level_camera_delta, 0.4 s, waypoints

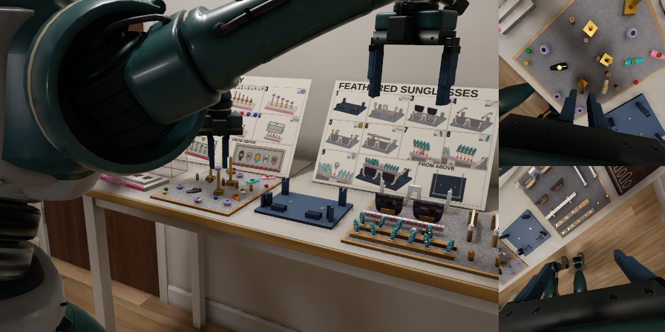R 248 80 680, 0 100 0, 61 0 -79, 110. L -73 288 996, -1 100 0, 99 1 17, 20. Base. Camera 376, 0 28 96, 100 -1 0

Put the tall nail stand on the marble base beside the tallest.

R500500500 L499536500500500499500 B500500500
